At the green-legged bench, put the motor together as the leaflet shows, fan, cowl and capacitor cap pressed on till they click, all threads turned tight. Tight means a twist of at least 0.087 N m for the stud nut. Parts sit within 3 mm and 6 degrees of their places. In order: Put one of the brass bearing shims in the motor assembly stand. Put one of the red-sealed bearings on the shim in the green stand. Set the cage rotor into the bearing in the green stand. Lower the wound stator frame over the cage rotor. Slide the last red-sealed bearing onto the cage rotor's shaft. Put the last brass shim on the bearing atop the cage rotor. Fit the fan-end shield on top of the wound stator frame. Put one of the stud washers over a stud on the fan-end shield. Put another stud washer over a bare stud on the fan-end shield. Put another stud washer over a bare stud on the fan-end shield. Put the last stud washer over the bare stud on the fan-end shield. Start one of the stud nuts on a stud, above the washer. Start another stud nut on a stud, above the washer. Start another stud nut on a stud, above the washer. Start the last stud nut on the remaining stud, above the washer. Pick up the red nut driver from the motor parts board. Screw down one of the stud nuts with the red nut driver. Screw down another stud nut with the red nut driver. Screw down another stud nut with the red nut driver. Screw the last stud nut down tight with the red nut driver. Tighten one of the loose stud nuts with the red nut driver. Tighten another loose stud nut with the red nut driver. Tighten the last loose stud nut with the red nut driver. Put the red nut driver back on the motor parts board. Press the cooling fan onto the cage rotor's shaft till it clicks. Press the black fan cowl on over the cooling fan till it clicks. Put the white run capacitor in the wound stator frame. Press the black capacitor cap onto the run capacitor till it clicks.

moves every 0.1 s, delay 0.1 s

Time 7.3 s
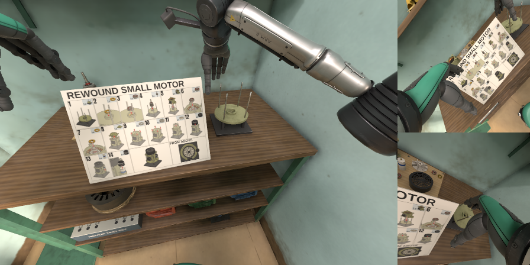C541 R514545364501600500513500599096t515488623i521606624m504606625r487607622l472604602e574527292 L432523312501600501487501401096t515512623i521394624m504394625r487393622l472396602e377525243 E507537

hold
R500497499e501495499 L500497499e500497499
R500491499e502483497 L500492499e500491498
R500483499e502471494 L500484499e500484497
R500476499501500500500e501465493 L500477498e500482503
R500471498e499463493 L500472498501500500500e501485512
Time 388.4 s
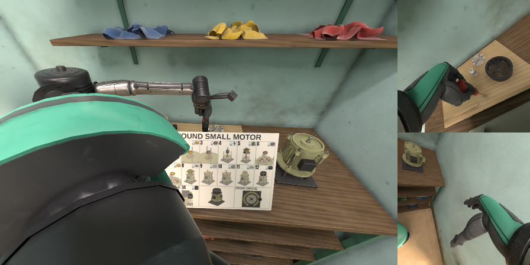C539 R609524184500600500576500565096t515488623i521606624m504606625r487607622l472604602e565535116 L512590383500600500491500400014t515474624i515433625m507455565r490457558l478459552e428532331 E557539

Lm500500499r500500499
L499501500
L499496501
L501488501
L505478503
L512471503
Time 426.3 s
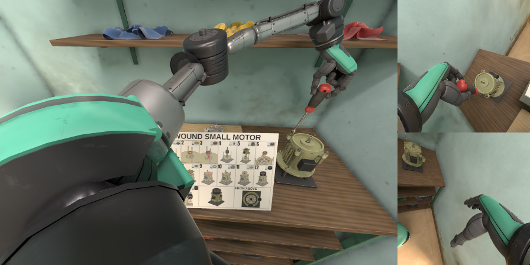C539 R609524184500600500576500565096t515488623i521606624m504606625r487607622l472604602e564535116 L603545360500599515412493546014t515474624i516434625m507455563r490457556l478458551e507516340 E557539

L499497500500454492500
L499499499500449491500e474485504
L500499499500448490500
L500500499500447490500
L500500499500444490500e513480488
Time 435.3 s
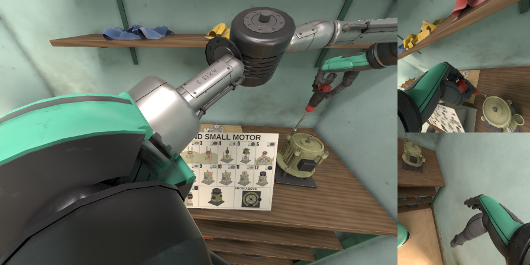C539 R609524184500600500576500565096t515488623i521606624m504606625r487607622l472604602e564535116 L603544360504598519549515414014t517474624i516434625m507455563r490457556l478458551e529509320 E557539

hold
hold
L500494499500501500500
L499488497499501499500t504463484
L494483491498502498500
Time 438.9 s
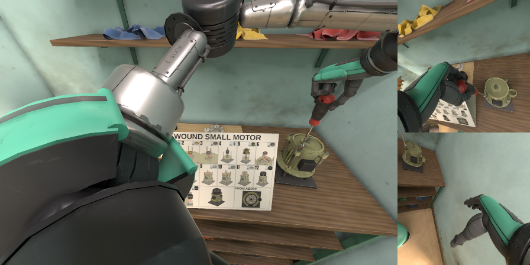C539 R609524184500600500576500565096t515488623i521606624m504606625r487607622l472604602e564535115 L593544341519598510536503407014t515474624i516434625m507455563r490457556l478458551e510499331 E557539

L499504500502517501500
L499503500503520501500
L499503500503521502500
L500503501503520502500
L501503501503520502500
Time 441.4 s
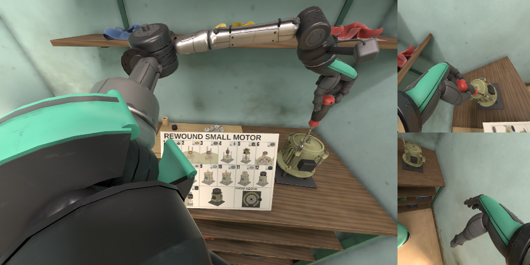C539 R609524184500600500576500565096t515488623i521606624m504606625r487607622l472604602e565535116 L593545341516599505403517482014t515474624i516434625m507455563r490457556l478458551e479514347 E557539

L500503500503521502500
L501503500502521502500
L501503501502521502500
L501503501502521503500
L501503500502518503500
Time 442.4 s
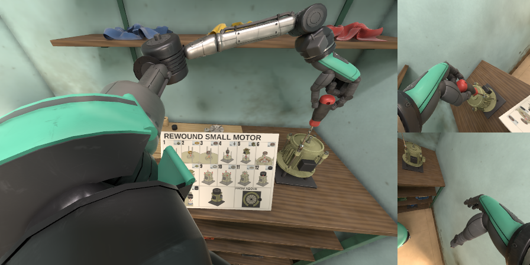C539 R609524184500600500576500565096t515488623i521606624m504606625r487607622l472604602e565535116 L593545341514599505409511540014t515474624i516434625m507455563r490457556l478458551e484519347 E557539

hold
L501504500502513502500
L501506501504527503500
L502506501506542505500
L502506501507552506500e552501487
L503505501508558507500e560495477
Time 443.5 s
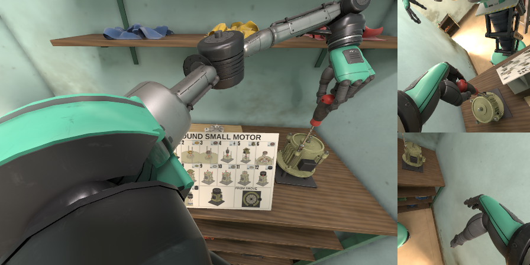C539 R609524184500600500576500565096t515488623i521606624m504606625r487607622l472604602e564535116 L593545341512599509504491599014t515474624i516434625m507455563r490457556l478458551e519516334 E557539

L499498502498484499500
L499497502496471498500
L498497501493456497500e450504529
L499497499491444495500
L498498499491438494500
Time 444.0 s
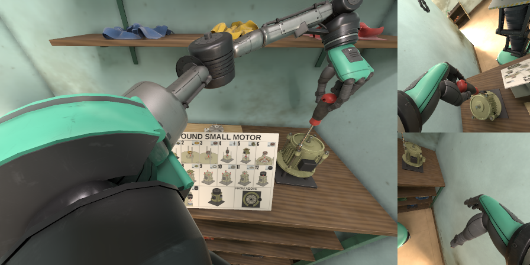C539 R609524184500600500576500565096t515488623i521606624m504606625r487607622l472604602e564535115 L594545341511599508472495596014t515474624i516434625m507455563r490457556l478458551e509517339 E557539

L498498498491438494500e439500517
L499499498491442494500
L500499498491447493500
L500499499492449494500
L500499500493450495500e484485497
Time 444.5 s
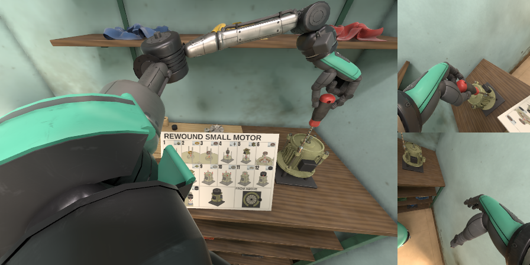C539 R609524184500600500576500565096t515488623i521606624m504606625r487607622l472604602e565535115 L593545341513599505404511526014t515474624i516434625m507455563r490457556l478458551e483517347 E557539

L500499500493450495500
L499499500493448495500
L499499500493446495500
L500498500493443495500e532479489
L501498500492440495500
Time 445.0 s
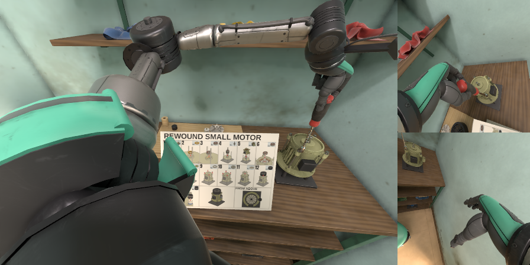C539 R609524184500600500576500565096t515488623i521606624m504606625r487607622l472604602e565535115 L593545341518598504422516440014t515474624i516434625m507455563r490457556l478458551e482510345 E557539

L501498501492438495500e550479479
L500500500492437496500
L500499500493444497500
L500499499494456498500e538494479
L499499499496473499500
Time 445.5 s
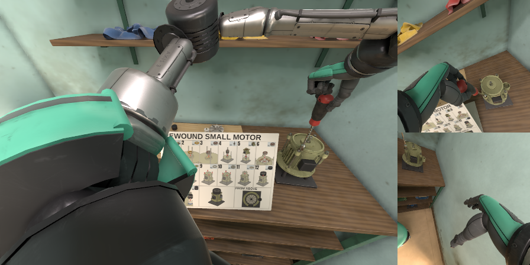C539 R609524184500600500576500565096t515488623i521606624m504606625r487607622l472604602e564535116 L593544341520598508513506401014t515474624i516434625m507455563r490457556l478458551e505503336 E557539

L498498499499488500500
hold
L499499500
hold
L500501500501503500500
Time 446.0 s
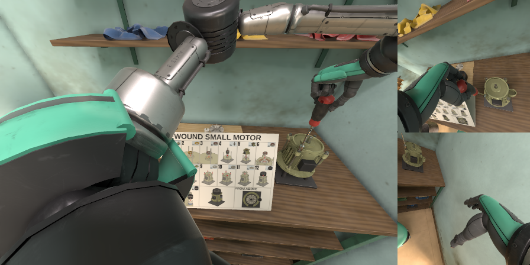C539 R609524184500600500576500565096t515488623i521606624m504606625r487607622l472604602e564535115 L593545341519598510537502407014t515474624i516434625m507455563r490457556l478458551e511502332 E557539

L500503500501507500500
L499503501502512501500
L499502501503517501500
L499503500503520502500
L499503500503521502500
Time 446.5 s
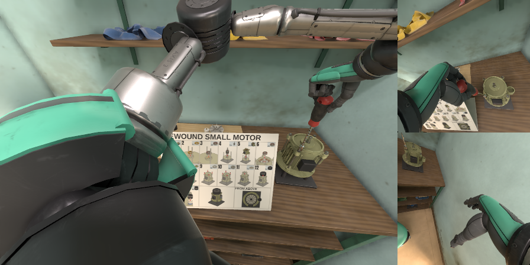C539 R609524184500600500576500565096t515488623i521606624m504606625r487607622l472604602e564535116 L593545341520598510522506403014t515474624i516434625m507455563r490457556l478458551e507502335 E557539

L500502501503521502500
L501502501503520502500
L501503501503520502500
L501503501503521502500
L500502500502521502500
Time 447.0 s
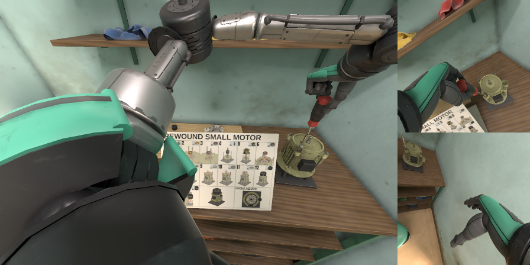C539 R609524184500600500576500565096t515488623i521606624m504606625r487607622l472604602e564535116 L593546341520598509486511402014t515474624i516434625m507455563r490457556l478458551e499504339 E557539

L500502500502520502500
L501501500503520501500
L501502500503521501500
L501502500502521502500
L500502500502521502500
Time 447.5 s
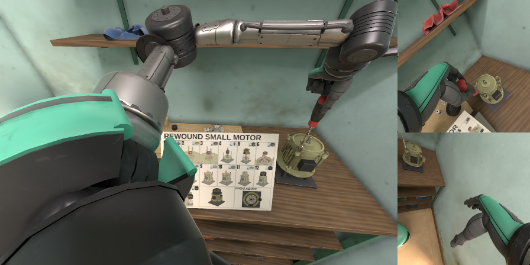C539 R609524184500600500576500565096t515488623i521606624m504606625r487607622l472604602e564535115 L593546341520598507456515412014t515474624i516434625m507455563r490457556l478458551e490507343 E557539

L500502501502521502500
L500502501502520502500
L501502500503520502500
L501503500503521502500
L500503500502521502500t506463484
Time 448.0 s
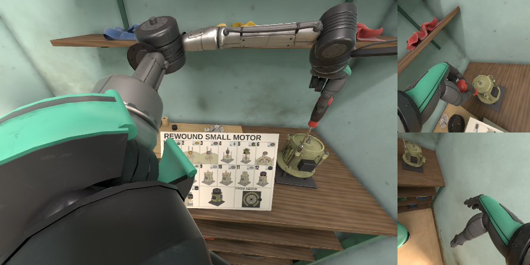C539 R609524184500600500576500565096t515488623i521606624m504606625r487607622l472604602e564535115 L593546341518598506425518437014t515474624i516434625m507455563r490457556l478458551e483511346 E557539

L500502500502521502500
L500502501502521502500
L500501501502520502500
L500501500502520502500
L501501500503520502500
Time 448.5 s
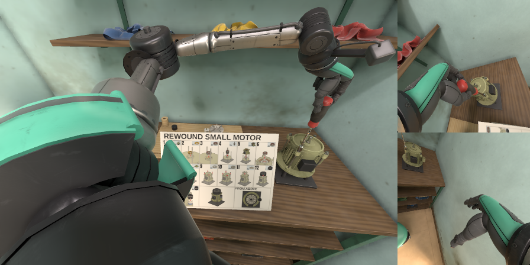C539 R609524184500600500576500565096t515488623i521606624m504606625r487607622l472604602e564535115 L593546341517599504406517469014t517474624i516434625m507455563r490457556l478458551e479515347 E557539

L500502500503521502500
L500502500502521502500
L500502500502520502500
L501502500503520502500t503462484
L501502501503521502500
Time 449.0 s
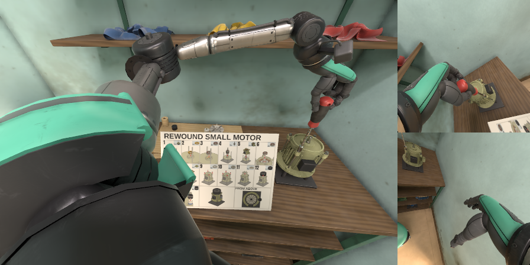C539 R609524184500600500576500565096t515488623i521606624m504606625r487607622l472604602e564535116 L593546341515599504401515501014t517474624i515434625m507455563r490457556l478458551e480518348 E557539

L500502501503521502500
L500502500502518502500
L500502500502514502500
L500502500501509502500
hold
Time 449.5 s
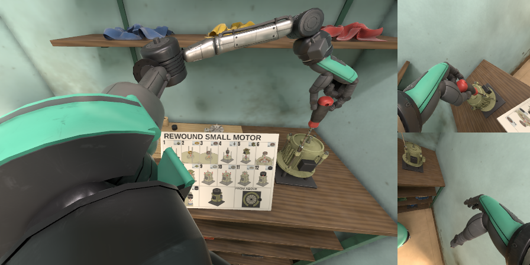C539 R609524184500600500576500565096t515488623i521606624m504606625r487607622l472604602e564535116 L593547341514599504408512537014t516474624i515434625m507455563r490457556l478458551e484520348 E557539

hold
L501500500501512501500
L501500500503526503500
L502501500506542505500
L502500500508552505500
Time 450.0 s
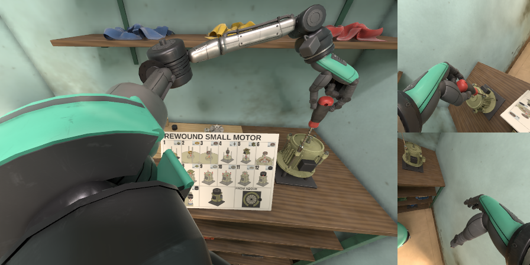C539 R609524184500600500576500565096t515488623i521606624m504606625r487607622l472604602e565535116 L593547341513599504417509555014t516474624i515434625m507455563r490457556l478458551e489521347 E557539

L502500499508558505500e561494477
L501500499508557506500
L500500499508549505500
L500499499506536504500
L499496500
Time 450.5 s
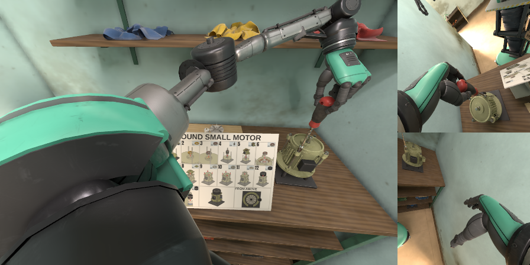C539 R609524184500600500576500565096t515488623i521606624m504606625r487607622l472604602e564535115 L593547341511599507493494600014t516474624i515434625m507455563r490457556l478458551e516519336 E557539

L499494500501501501500
L498493501498484499500e483497512
L498494501496471498500
L498496501494456497500
L499498500492444495500e437509533
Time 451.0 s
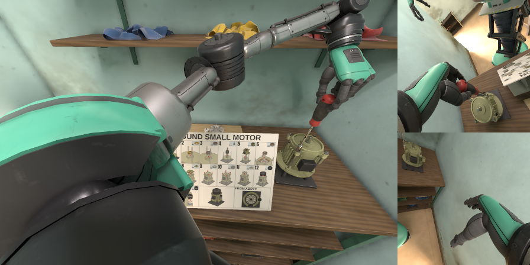C539 R609524184500600500576500565096t515488623i521606624m504606625r487607622l472604602e564535115 L593545341510599507489494599014t516474624i516434625m507455563r490457556l478458551e515518336 E557539

L498499500491438494500
L498500500491438493500
L498499499491442493500t503463484e447497510
L499499498492446494500
L500499498492449494500
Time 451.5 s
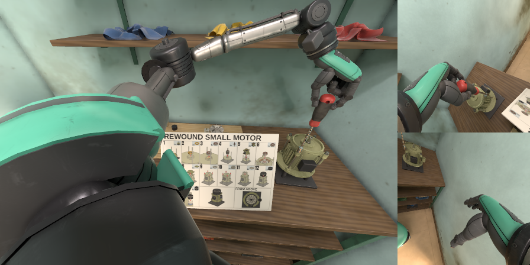C539 R609524184500600500576500565096t515488623i521606624m504606625r487607622l472604602e564535115 L593545341512599504410509543014t516474624i516434625m507455563r490457556l478458551e487520347 E557539

L500499499493449494500
L500499500493449495500
L500499500493447495500e508485496
L500498500493445495500
L500498500493441495500e532479490
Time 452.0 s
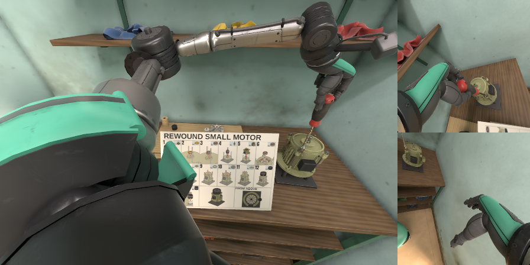C539 R609524184500600500576500565096t515488623i521606624m504606625r487607622l472604602e565535115 L593545341517598503412517455014t515474624i516434625m507455563r490457556l478458551e480515347 E557539

L500499500492439495500
L501499500492437495500e551481480
L501499500492438495500
L500499500494446496500e547487475
L499499499495457498500e535484475
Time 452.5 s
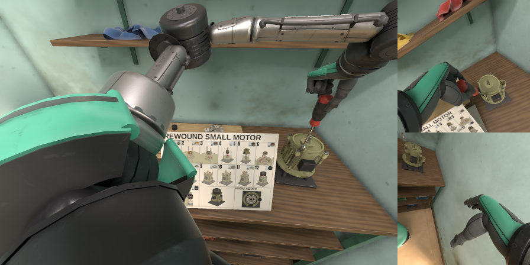C539 R609524184500600500576500565096t515488623i521606624m504606625r487607622l472604602e564535116 L593545341521597507497508400014t515474624i516434625m507455563r490457556l478458551e501506339 E557539

L499498500497474499500
L499498500499489500500e509492491
hold
L499499500
hold
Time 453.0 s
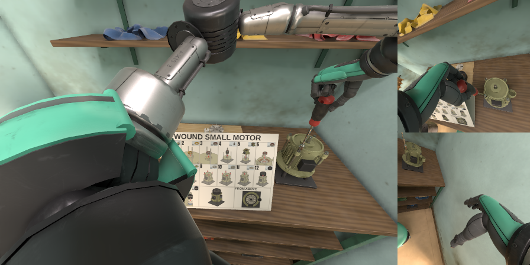C539 R609524184500600500576500565096t515488623i521606624m504606625r487607622l472604602e564535115 L593545341520597511538503407014t515474624i516434625m507455563r490457556l478458551e511502332 E557539

hold
L500501500502512501500
L500503500504526502500
L499503501505541503500
L498502501506550504500e456506521
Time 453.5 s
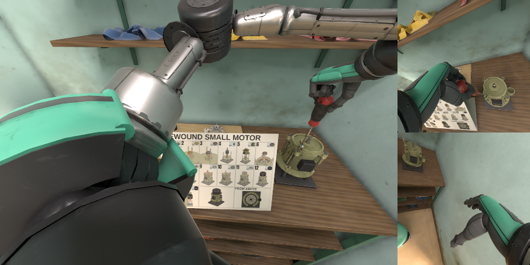C539 R609524184500600500576500565096t515488623i521606624m504606625r487607622l472604602e564535115 L593545341520597511528505404014t515474624i516434625m507455563r490457556l478458551e507502334 E557539

L498502501507555504500
L500502500508556504500
L501502500508557505500e457520516
L502502500508556505500
L501501500507554504500
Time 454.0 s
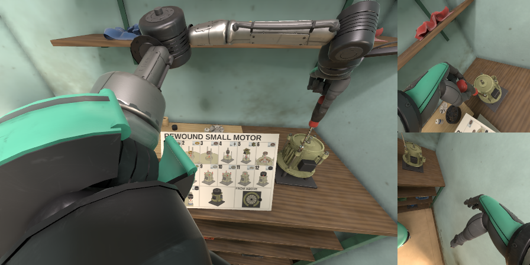C539 R609524184500600500576500565096t515488623i521606624m504606625r487607622l472604602e565535115 L593545341519598506443516420014t515474624i516434625m507455563r490457556l478458551e486508344 E557539

L501501500506551504500e484516506
L501501501506549504500
L501501501506548504500
L501501501506549504500
L502500500506551504500
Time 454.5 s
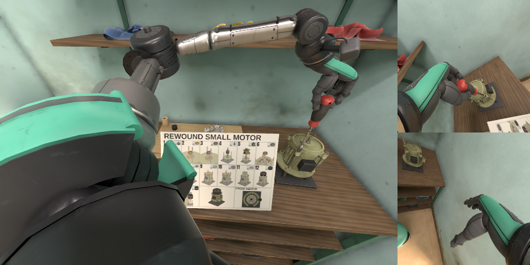C539 R609524184500600500576500565096t515488623i521606624m504606625r487607622l472604602e565535115 L593546341514599504401514506014t515474624i516434625m507455563r490457556l478458551e480516347 E557539

L502500500506553504500
L501500499507555505500
L501500499508557505500
L501499499508557506500
L501499498507554506500e562489466
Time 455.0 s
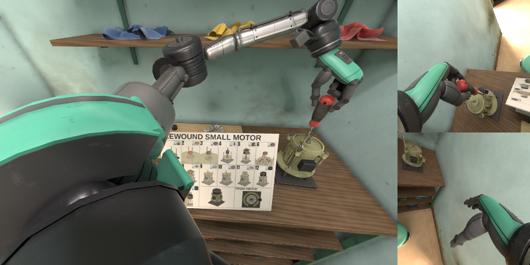C539 R609524184500600500576500565096t515488623i521606624m504606625r487607622l472604602e564535115 L593546341511599506446501584014t515474624i516434625m507455563r490457556l478458551e500519344 E557539

L500499498506545505500
L500498499505532504500
L499497499502514503500
L499496500500497501500
L498495501498481499500
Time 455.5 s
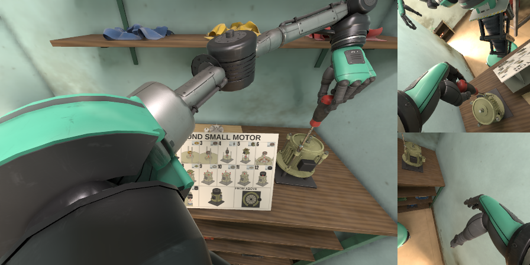C539 R609524184500600500576500565096t515488623i521606624m504606625r487607622l472604602e564535116 L593546341510599508509491599014t515474624i516434625m507455563r490457556l478458551e522516331 E557539

L498495501496467498500
L498497501494453496500
L499499500492443495500e434507532
L498499499491438494500
L498499499490438493500
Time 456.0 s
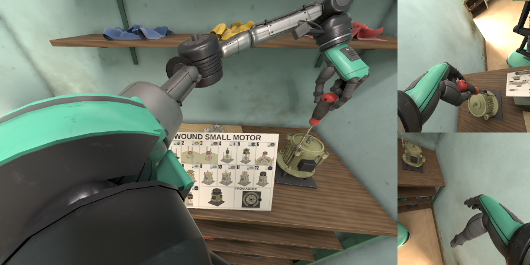C539 R609524184500600500576500565096t515488623i521606624m504606625r487607622l472604602e564535115 L593544341509599507449499586014t515474624i516434625m507455563r490457556l478458551e502518342 E557539

L499499499491443493500e449497509
L500499498492447493500t505463484
L500499498492449494500
L500500499493450495500
L500499500493449495500e497485496
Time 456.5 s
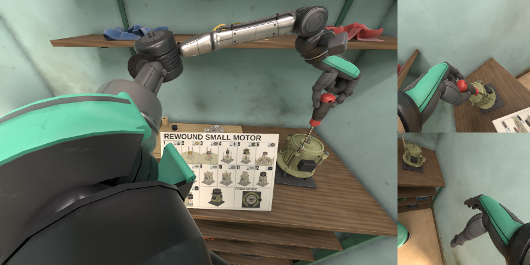C539 R609524184500600500576500565096t515488623i521606624m504606625r487607622l472604602e564535115 L593544341514599503401514505014t515474624i516434625m507455563r490457556l478458551e480517347 E557539

L500499500493448495500
L500499500493446495500
L500499500493442495500e533479489
L500498500492439495500
L500498500492437495500e550476477
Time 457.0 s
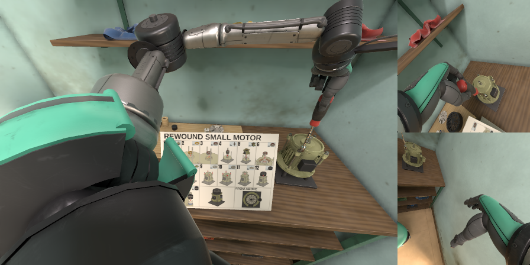C539 R609524184500600500576500565096t515488623i521606624m504606625r487607622l472604602e564535115 L593544341519598504439515423014t515474624i516434625m507455563r490457556l478458551e486509344 E557539

L501499500492438496500
L500498500494446496500e546488475
L500499499495458498500e535492478
L499498500497476499500
L499499500499490500500
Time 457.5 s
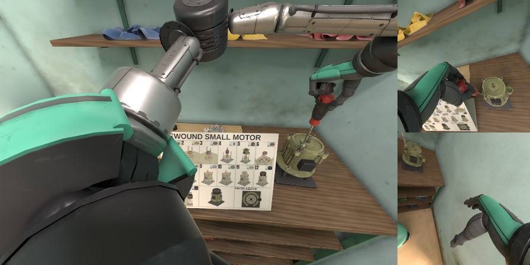C539 R609524184500600500576500565096t515488623i521606624m504606625r487607622l472604602e564535116 L593544341521597510524504403014t515474624i516434625m507455563r490457556l478458551e508501333 E557539

hold
hold
L499502500501508501500
L498504500503516501500e485498508
L498505501504524501500e478499512
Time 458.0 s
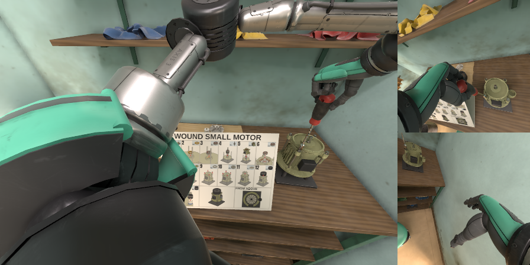C539 R609524184500600500576500565096t515488623i521606624m504606625r487607622l472604602e564535115 L593544341520597511535503406014t515474624i516434625m507455563r490457556l478458551e510501332 E557539

L498503501504531502500t506463484e472501514
L499504501505543504500
L500503500507554505500
L500503500508560505500e450518521
L500503500509561505500
